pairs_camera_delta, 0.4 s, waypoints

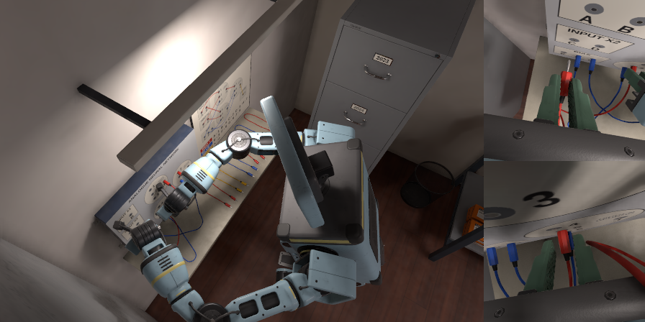R -322 208 1283, -44 32 84, 53 -66 53, 22. L -365 278 1098, -39 28 88, 53 -71 46, 11. Base. Camera 1346, 1 -54 -84

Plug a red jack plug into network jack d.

R: position x=+42 y=-14 z=-28 rotation rx=+1.6 ry=+0.0 rz=+0.8 | L: position x=+6 y=-22 z=+20 grip=-11
